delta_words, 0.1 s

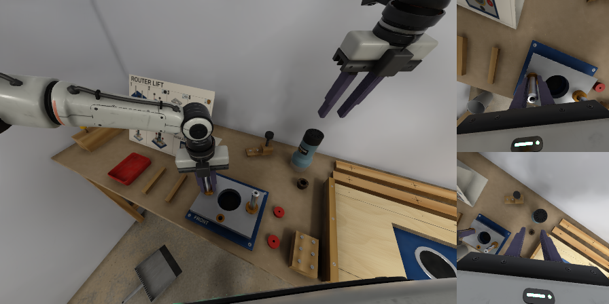R 269 212 343, 0 98 21, 100 0 2, 40. L -65 443 259, 0 100 0, 99 0 10, 24. Base. Head -6 47. Camera 514, 0 73 69, 100 0 0

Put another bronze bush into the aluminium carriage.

R down 1 away 3 tipaway 0 L down 1 away 2 tipaway 0 close 1 B500500500
